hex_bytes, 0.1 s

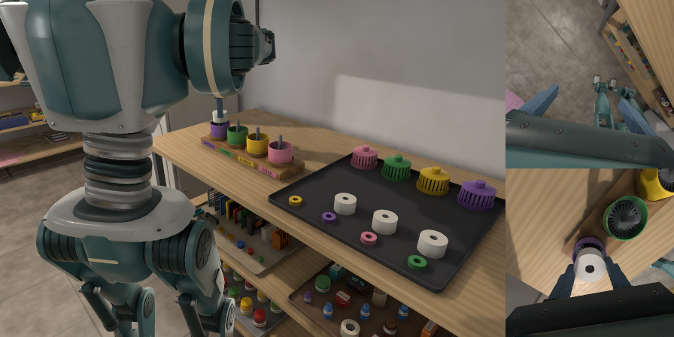R -130 372 1205, 0 100 0, 13 0 -99, 53. L -510 245 976, 0 100 0, 99 0 -17, 110. Base. Camera 502, -1 45 89, 100 2 0

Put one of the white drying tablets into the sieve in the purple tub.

8027FD85E800800800916800800800800800800000800800800
